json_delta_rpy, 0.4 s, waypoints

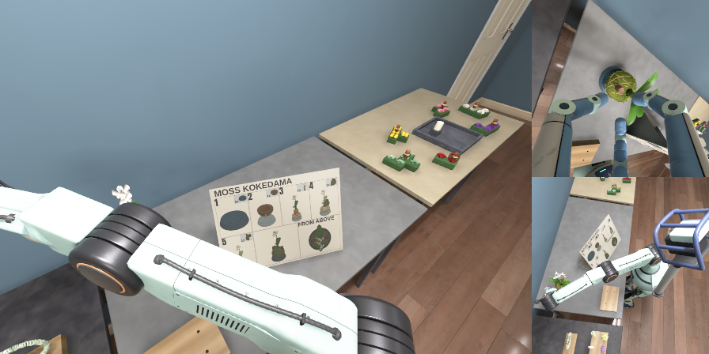R 638 255 234, 17 -44 -88, -16 -89 42, 41, tips 0 -28 146, 24 14 147, -25 14 146. Base. Camera 31 155 765, 54 -49 -68, -67 -74 0

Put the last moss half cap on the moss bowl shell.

{"done": true}
